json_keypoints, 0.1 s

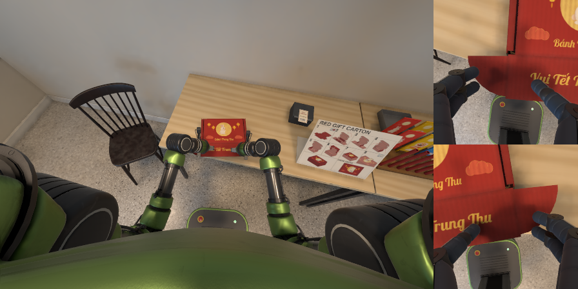R 457 -114 906, 35 -8 -93, -1 -100 8, 72, tips 0 -45 145, 12 45 146, -12 44 146. L 451 112 922, 36 9 -93, 5 -100 -8, 72, tips 0 45 145, 12 -45 147, -12 -44 147. Base. Camera 95 4 1694, 44 3 -90, 7 -100 0
{"right": {"points": [414.8, -104.8, 1017.8, 457.4, -68.3, 902.1, 456.1, -160.2, 909.4], "thumb": [0.0, -45.2, 145.5], "index": [11.5, 44.7, 146.3], "middle": [-11.5, 43.7, 146.0]}, "left": {"points": [408.3, 100.6, 1033.0, 453.6, 66.1, 917.7, 449.1, 158.0, 925.4], "thumb": [0.0, 44.8, 145.4], "index": [11.5, -44.7, 147.1], "middle": [-11.5, -44.4, 146.7]}, "base": [0.0, 0.0, 0.000]}

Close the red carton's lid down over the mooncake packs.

{"right": {"points": [414.5, -104.9, 1011.5, 456.2, -68.6, 895.5, 455.0, -160.2, 902.8], "thumb": [0.0, -44.8, 146.0], "index": [11.5, 44.3, 146.3], "middle": [-11.5, 43.5, 146.1]}, "left": {"points": [408.1, 101.5, 1013.1, 451.2, 66.8, 897.1, 446.8, 158.8, 904.7], "thumb": [0.0, 45.1, 145.4], "index": [11.5, -44.8, 147.0], "middle": [-11.5, -44.1, 146.7]}}
